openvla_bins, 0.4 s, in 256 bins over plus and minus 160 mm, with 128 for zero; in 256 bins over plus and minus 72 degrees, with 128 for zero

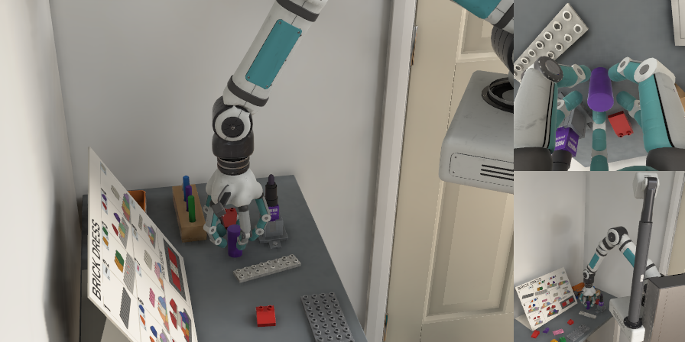R -42 123 1526, 1 87 50, -37 -46 81, 44, tips 0 -30 146, 29 -9 146, 18 25 146, -18 24 146, -29 -9 146. Base. Camera 1669, 0 -87 -50

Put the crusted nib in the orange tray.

141 67 107 128 136 133 59 128 132 128 123 130 128 126 125 128 130 125 128 132 130 128 128 128 128
